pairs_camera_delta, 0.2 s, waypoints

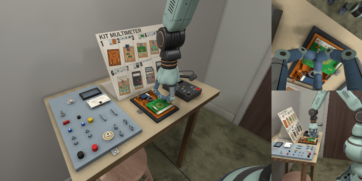R 132 40 610, 6 87 50, -78 35 -51, 2, tips 0 -11 133, 6 3 130, -6 6 132. Camera 399, -1 -83 -55

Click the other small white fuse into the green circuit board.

position x=+0 y=+2 z=+1 rotation rx=-2.3 ry=+0.6 rz=-1.8 grip=-2 thumb thumb_x=+0 thumb_y=+4 thumb_z=-3 index index_x=-2 index_y=-1 index_z=-1 middle middle_x=+2 middle_y=-4 middle_z=-2
